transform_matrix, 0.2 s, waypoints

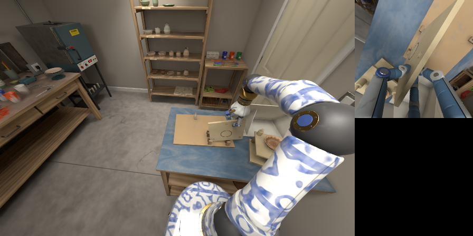R 511 -100 218, 0 0 -100, 100 7 0, 3, tips 0 -15 145, 3 5 145, -6 5 143. Base. Camera 21 161 720, 70 9 -71, 12 -99 0
matrix: -0.068 0.998 0.004 0.511 0.998 0.068 0.000 -0.100 0.000 0.004 -1.000 0.218; gripper: 0.003; thumb: 0.000 -0.015 0.145; index: 0.003 0.005 0.145; middle: -0.006 0.005 0.143
base: 0.000 0.000 0.000

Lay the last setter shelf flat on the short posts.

matrix: -0.067 0.998 0.002 0.511 0.998 0.067 0.003 -0.100 0.003 0.002 -1.000 0.249; gripper: 0.033; thumb: 0.000 0.014 0.125; index: -0.028 -0.016 0.112; middle: 0.023 -0.013 0.114
